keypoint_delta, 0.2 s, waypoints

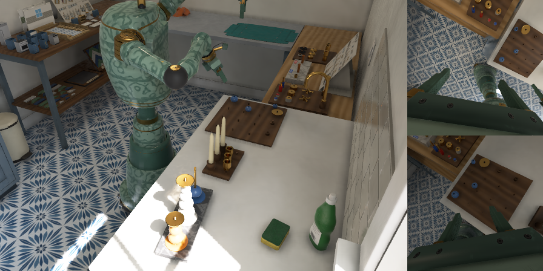R 89 706 1464, 47 86 19, 37 0 -93, 63. L 212 510 1832, 1 100 0, -18 0 -98, 110. Base. Camera 945, 0 59 81, 100 -1 0

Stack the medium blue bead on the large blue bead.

R502500504500500499499500499 L503501505497500498497501498 B510538599
